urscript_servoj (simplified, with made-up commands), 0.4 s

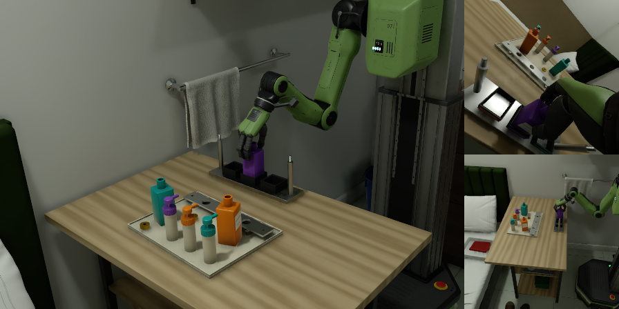R joints 15 4 116 -97 -8, 510 -189 871, -5 -15 -99, 99 10 -6, 44, tips 13 17 124, 23 76 125, 7 76 125, -10 43 56. Torso joints 686. Base. Camera 1510 902 1505, -59 -70 -40, -75 66 -5
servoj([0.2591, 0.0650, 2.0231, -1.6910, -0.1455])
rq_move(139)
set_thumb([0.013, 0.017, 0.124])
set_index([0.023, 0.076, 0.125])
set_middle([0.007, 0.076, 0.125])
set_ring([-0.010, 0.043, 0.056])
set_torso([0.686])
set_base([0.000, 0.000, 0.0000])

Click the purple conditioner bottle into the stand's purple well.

servoj([0.2353, 0.0696, 1.9891, -1.6564, -0.1455])
rq_move(179)
set_thumb([0.018, 0.057, 0.111])
set_index([0.022, 0.057, 0.121])
set_middle([0.006, 0.056, 0.119])
set_ring([-0.010, 0.042, 0.056])
set_torso([0.685])
set_base([0.000, 0.000, 0.0001])
